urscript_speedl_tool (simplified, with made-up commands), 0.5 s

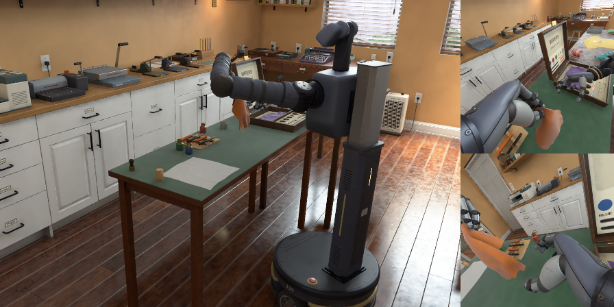R 149 581 2166, -47 46 -76, -85 0 53, 69, tips 15 5 125, 24 88 125, 6 89 125, -10 40 66, -22 39 59. L 37 455 2042, 46 87 19, 37 0 -93, 0, tips 16 -37 125, 24 -48 125, 6 -47 125, -10 -43 56, -22 -42 51. Base. Camera 1510, 1 37 93, 100 -3 0

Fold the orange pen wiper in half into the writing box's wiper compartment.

right: speedl(in_tool([-0.003, 0.000, 0.003, 0.00, 0.04, -0.01]), a=5)
right: rq_move(71)
right: set_thumb([0.000, 0.000, 0.000])
right: set_index([0.000, 0.002, 0.000])
right: set_middle([0.000, 0.000, 0.000])
right: set_ring([0.000, 0.000, 0.000])
right: set_little([0.000, 0.000, 0.000])
left: speedl(in_tool([-0.004, -0.005, -0.002, -0.08, 0.00, 0.14]), a=5)
left: rq_move(255)
left: set_thumb([0.000, 0.000, 0.000])
left: set_index([0.000, 0.000, 0.000])
left: set_middle([0.000, 0.000, 0.000])
left: set_ring([0.000, 0.000, 0.000])
left: set_little([0.000, 0.000, 0.000])
set_base([0.000, 0.000, 0.000])
